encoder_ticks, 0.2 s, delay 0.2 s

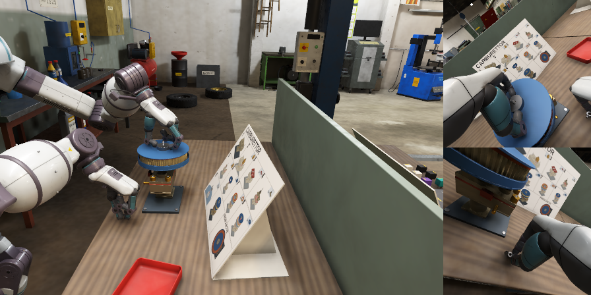R joints 76 46 -77 124 27 -90 87, 616 -119 23, -1 0 -100, 97 -22 -1, 0, tips 21 41 154, 26 63 155, 9 55 82. L joints 70 27 -43 112 38 -92 32, 719 31 185, 2 0 -100, -93 36 -2, 25, tips 24 -26 133, 25 -89 135, 8 -54 93. Torso joints 497. Base. Camera 867 -919 578, 5 93 -38, 100 -4 3
2913,2570,1167,3454,2353,1021,3033,0,21,41,154,26,63,155,9,55,82,2846,2360,1559,3322,2478,1006,2411,25,24,-26,133,25,-89,135,8,-54,93,497,0,0,2048

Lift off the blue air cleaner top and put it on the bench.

2920,2571,1174,3460,2364,1011,3029,15,21,33,153,23,84,154,9,54,89,2846,2360,1558,3321,2478,1007,2410,18,25,-33,132,26,-86,134,8,-54,92,497,0,0,2048
